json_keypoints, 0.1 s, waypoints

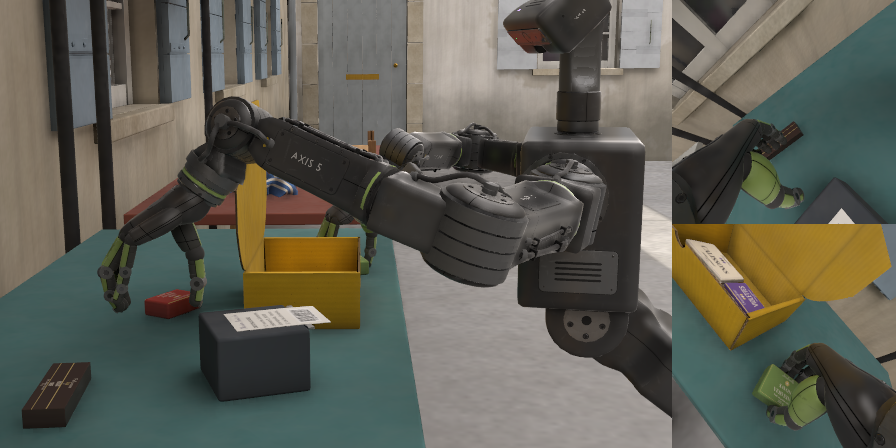R 409 -144 20, 1 0 -100, 86 51 1, 46, tips 15 14 125, 21 74 126, 4 74 125, -13 74 122, -28 90 109. L 499 466 109, -1 -1 -100, -96 -27 1, 69, tips 15 -5 124, 21 -89 126, 4 -89 125, -13 -89 122, -27 -87 110. Base. Camera 45 1443 390, 23 -96 -18, -97 -24 -1
{"right": {"points": [407.7, -144.2, 140.2, 380.6, -160.7, 19.9, 436.9, -127.0, 20.5], "thumb": [15.3, 13.7, 124.7], "index": [21.2, 74.4, 125.6], "middle": [4.0, 74.2, 124.9], "ring": [-12.9, 73.7, 121.6], "little": [-27.7, 90.3, 108.9]}, "left": {"points": [499.9, 467.2, 229.2, 456.4, 454.4, 109.5, 542.1, 478.3, 108.9], "thumb": [15.0, -4.8, 124.4], "index": [21.0, -88.8, 125.6], "middle": [4.2, -88.7, 125.1], "ring": [-12.9, -89.1, 121.6], "little": [-26.8, -87.3, 109.7]}, "base": [0.0, 0.0, 0.000]}

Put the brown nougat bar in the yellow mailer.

{"right": {"points": [408.2, -145.4, 140.8, 386.8, -157.3, 20.6, 430.3, -131.2, 21.0], "thumb": [15.5, 26.0, 123.6], "index": [21.0, 66.5, 124.4], "middle": [4.1, 71.4, 124.6], "ring": [-12.8, 71.8, 120.9], "little": [-27.6, 90.4, 108.9]}, "left": {"points": [546.5, 502.2, 227.9, 503.3, 492.6, 107.8, 590.3, 510.9, 108.0], "thumb": [15.2, -4.5, 124.4], "index": [21.1, -88.4, 125.7], "middle": [4.2, -89.1, 125.1], "ring": [-13.0, -88.9, 121.6], "little": [-27.5, -91.7, 108.5]}, "base": [0.1, -0.2, 0.000]}
